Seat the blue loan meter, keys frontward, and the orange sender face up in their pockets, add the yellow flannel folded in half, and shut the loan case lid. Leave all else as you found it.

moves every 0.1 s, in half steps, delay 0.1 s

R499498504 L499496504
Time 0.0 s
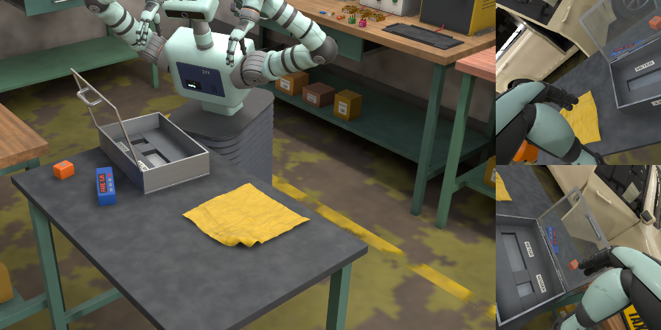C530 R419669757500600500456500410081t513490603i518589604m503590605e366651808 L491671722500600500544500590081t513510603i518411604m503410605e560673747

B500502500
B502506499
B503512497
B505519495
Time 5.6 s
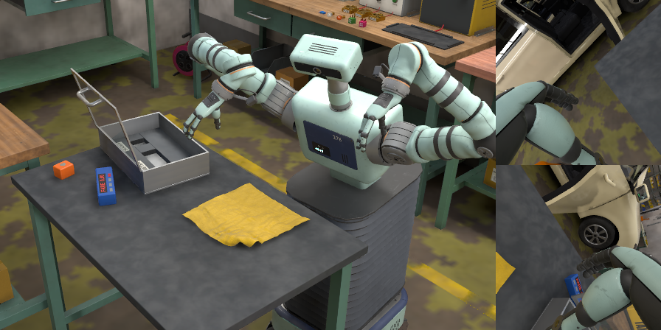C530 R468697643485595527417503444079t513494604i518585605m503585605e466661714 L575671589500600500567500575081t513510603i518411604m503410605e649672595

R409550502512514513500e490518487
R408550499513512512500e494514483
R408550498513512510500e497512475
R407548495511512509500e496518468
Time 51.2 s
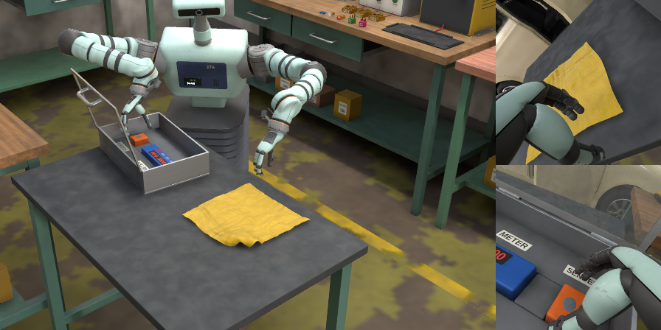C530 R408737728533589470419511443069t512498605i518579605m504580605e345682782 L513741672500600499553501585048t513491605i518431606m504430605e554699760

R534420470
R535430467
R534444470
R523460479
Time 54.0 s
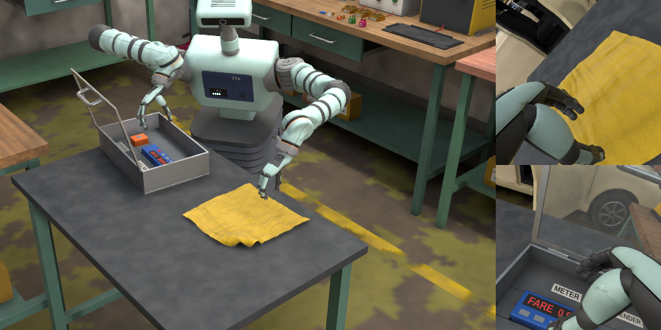C530 R431717697528589466411511456069t512498605i518580605m504580606e376672767 L518741636499600499565501576048t513491605i518431606m504430605e570700720

B533548471
B529543474
B525537479
B520529483
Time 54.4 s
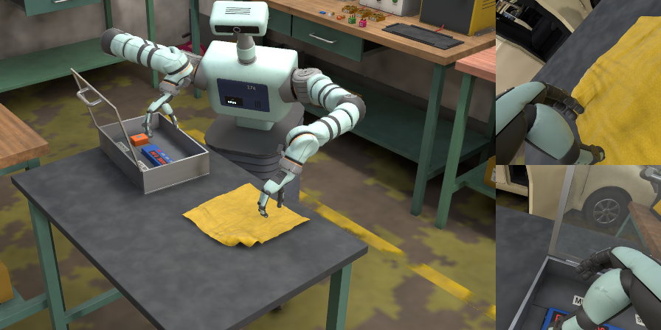C530 R437717683525590463407511464069t512498605i518580605m504580606e390672756 L518741614499600499572501569048t513491605i518431606m504430605e579699689

B514520488
B508511493
hold
hold
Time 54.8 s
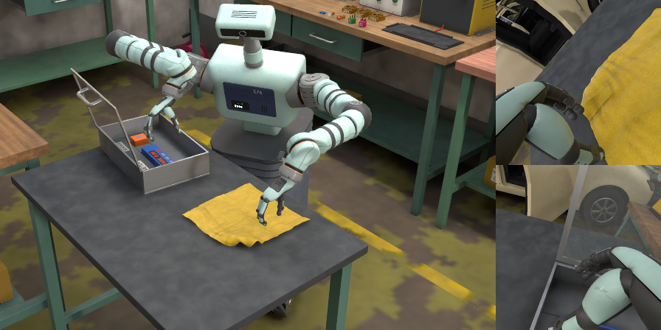C530 R438717679524590463407511466069t512498605i518580605m504580606e393672754 L517741608499600499574501568048t513491605i518431606m504430605e580699682

hold
hold
hold
hold
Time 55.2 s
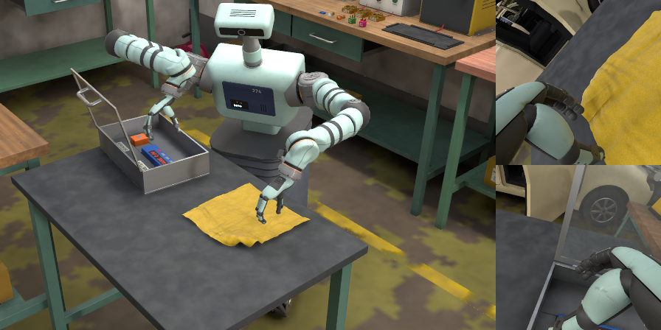C530 R438717679524589463407511466069t512498605i518580605m504580606e393672753 L517741608499600499574501568048t513491605i518431606m504430605e580700682

hold
hold
R509502495502498501500t500504500i500495500m500496500 L500504504
R522508483505494504500t500510500i500490500m500490500 L501514503
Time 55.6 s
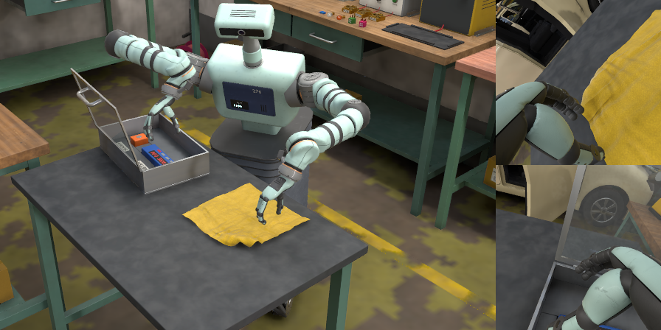C530 R438717679524590463407511466069t512498605i518580605m504580606e393672753 L517741608499600499574501568048t513491605i518431606m504430605e580699682

R536516469508490507500t500503500i500498500m500499499 L500518500500498500500
R551524458511486511500t501512500i499493500m500497499 L499516502
R565534451514482512500t500502500i500496500m500496500 L501512503
R574540446516478515500t500503500i500496500m500495500 L501506503499500502500
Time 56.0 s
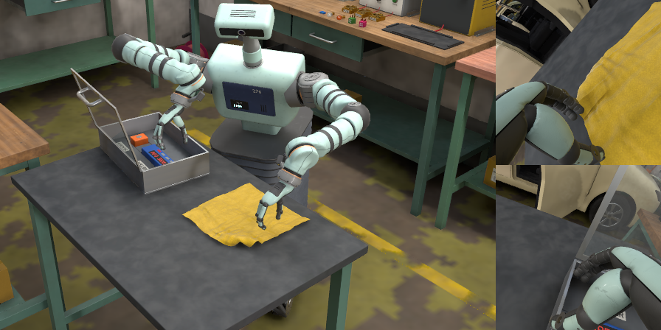C530 R447723671521594472409508459053t513508605i518572606m504575605e401672744 L517745608499600499573501568048t513491605i518431606m504430605e580701682

R576544445515476517500t500503500i500498500m500498500
R577548447514476519500t501514498i500491499m500496499
R577550449516476519500t500501500i500498500m500499500
R574550450514478519500t500497500i500502500
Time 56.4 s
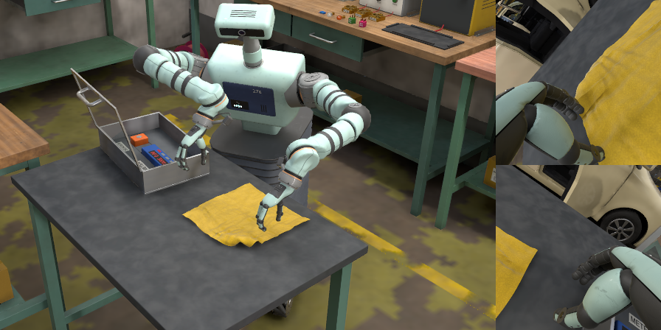C530 R466735657510599490419502442038t513516604i518564605m504569605e426678726 L517746608498600499573502568048t513491605i518431606m504430605e580702682

R568548454510482517500
R557540460507484514500t500496500i500503500
R542528472505488509500
R526518483502492505500
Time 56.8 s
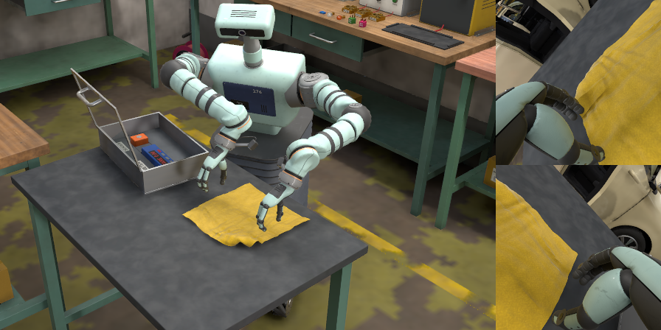C530 R478744649500600498425499433047t513510605i518569605m504570605e442684720 L517746608498600499573502568048t513491605i518431606m504430605e580702682

R511508494
hold
hold
R497504503 L499504504
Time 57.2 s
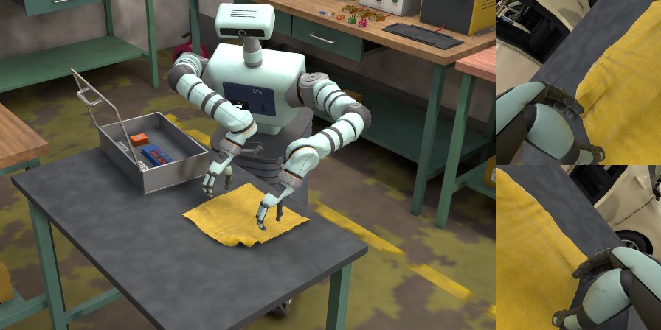C530 R480746647499600499427498432048t513509605i518569605m504570605e448688719 L517746608498600499573502568048t513491605i518431606m504430605e580702682

R497512501 L499512504
R499520502 L499520502
R499524502 L499526502498498499500
R499524504 L499526504
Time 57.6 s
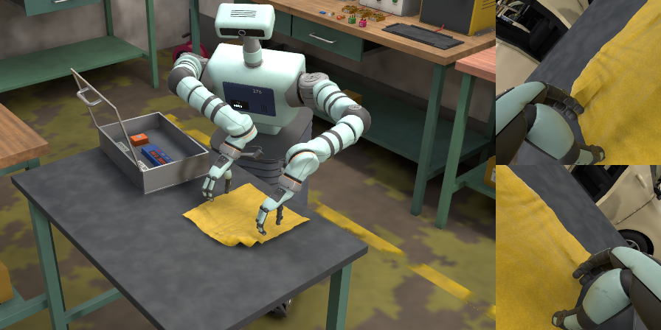C530 R480750647499600499427498432048t513509605i518569605m504570605e448690718 L517750608498600499573502569048t513491605i518431606m504430605e580703682

R499520504 L499520504
R497512503 L500512504
R497504503 L500506504
R499500504 L499502504
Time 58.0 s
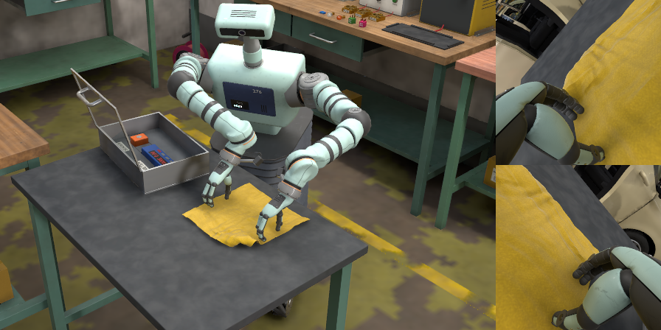C530 R480755647499600499427498432048t513509605i518569605m504570605e448692718 L517754608499600498572502569047t513491605i518431606m504430605e581706682

hold
hold
R496502499t499503500i500497500m500497500 L496502499t501497500i500503500m500503500
R493504497t499509500i500492500m500492500 L493502497t501491500i500508500m500508500
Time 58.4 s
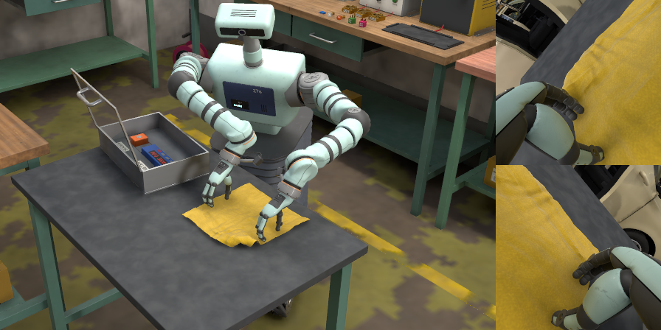C530 R480755647499600499427498432048t513509605i518569605m504569605e448693718 L517754608499600498572502569047t512491604i518431606m504431605e580706681

R491504496t500512500i500488500m500488500 L493502497t500488500i500512500m500512500
R488504493t500501500i500492500m500491500 L491502494t501498500i500506500m500506500
R486504492t500513498i500496499m500499499 L489502491t501487498i500506498m500502499
R486504492t501525495i500491497m500498498 L488502493t502475495i500511497m500504498
